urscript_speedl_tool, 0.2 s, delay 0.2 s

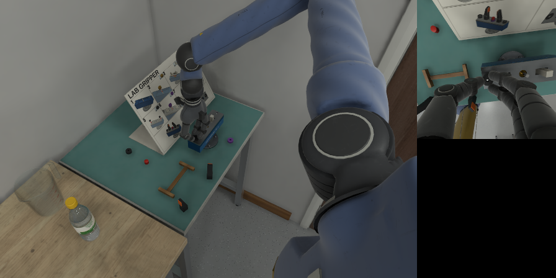R -51 950 827, 0 100 0, 66 -1 75, 7, tips 0 -16 177, 15 13 178, -15 14 178. Base. Camera 1071, 0 76 65, 100 0 0

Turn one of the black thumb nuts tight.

speedl(in_tool([0.006, -0.001, 0.001, 0.00, 0.01, 1.75]), a=5)
rq_move(255)
set_thumb([0.000, 0.007, 0.001])
set_index([0.000, -0.005, -0.003])
set_middle([0.000, 0.000, 0.000])
set_base([0.000, 0.000, 0.00])
